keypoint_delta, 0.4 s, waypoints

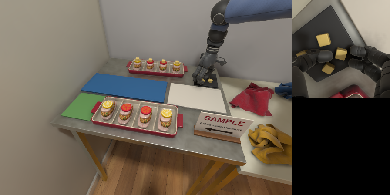R 331 458 665, 0 100 0, -79 0 -61, 33, tips 0 -29 158, 15 26 160, -15 27 160. Base. Head -2 41. Camera 475, 0 66 75, 100 0 0

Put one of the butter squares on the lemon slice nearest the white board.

R500501500496500497504500503t500502500i500498500m500497500 B500500500
